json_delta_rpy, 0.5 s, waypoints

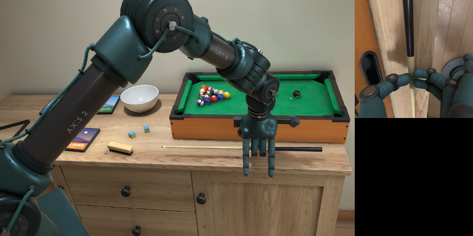R 687 -5 41, 12 12 -99, -70 -70 -17, 4, tips 0 -16 129, 35 91 138, 12 7 131, -12 7 131, -35 91 139. Camera 77 -590 727, 42 72 -55, 82 -57 -11

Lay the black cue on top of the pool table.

{"arm": {"position": {"x": 2.9, "y": 1.9, "z": 91.9}, "rotation": {"roll": -1.1, "pitch": -0.5, "yaw": 1.0}, "grip": 0.00, "thumb": {"thumb_x": 0.0, "thumb_y": 2.5, "thumb_z": -0.7}, "index": {"index_x": 0.0, "index_y": -0.1, "index_z": 0.1}, "middle": {"middle_x": 0.0, "middle_y": -2.9, "middle_z": -1.6}, "ring": {"ring_x": 0.0, "ring_y": -1.9, "ring_z": -0.9}, "little": {"little_x": 0.0, "little_y": 4.2, "little_z": -3.5}}}
